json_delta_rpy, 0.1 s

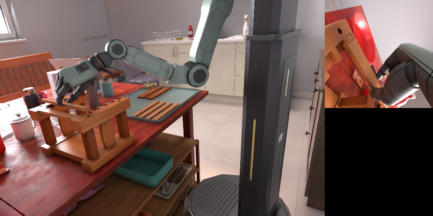R 385 593 228, 56 32 -76, -20 95 25, 10, tips 18 35 149, 21 75 150, 8 54 76, -13 52 68. Base. Camera -407 902 469, 65 -66 -36, -73 -68 -9

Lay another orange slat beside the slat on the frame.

{"arm": {"grip": 0.00, "middle": {"middle_x": 0.0, "middle_y": 0.0, "middle_z": 1.5}, "ring": {"ring_x": 0.0, "ring_y": 0.0, "ring_z": 1.0}}}
